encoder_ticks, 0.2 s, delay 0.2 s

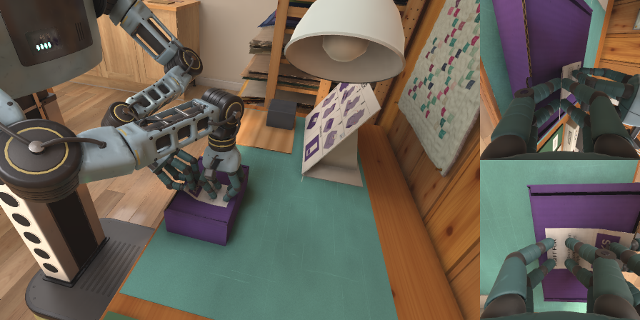R joints 54 13 -70 80 52 -92 -120, 479 -22 793, 3 0 -100, -100 2 -3, 15, tips 19 -16 131, 19 15 131, -19 15 131, -19 -15 131. L joints 46 16 -100 111 -8 -95 -79, 401 -19 797, 78 -1 -63, 63 3 78, 0, tips 19 8 130, 19 -3 130, -19 -5 130, -19 6 130. Torso joints 678. Base. Camera 601 -494 1246, -14 79 -59, 97 22 7
2663,2196,1254,2955,2640,1001,686,15,19,-16,131,19,15,131,-19,15,131,-19,-15,131,2570,2230,912,3305,1956,971,1145,0,19,8,130,19,-3,130,-19,-5,130,-19,6,130,678,0,0,2048

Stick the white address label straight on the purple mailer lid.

2659,2193,1251,2942,2639,1010,680,15,19,-16,132,19,15,131,-19,17,132,-19,-16,131,2572,2230,915,3305,1960,971,1142,0,19,-2,125,19,12,122,-19,10,122,-19,-13,119,677,0,0,2048
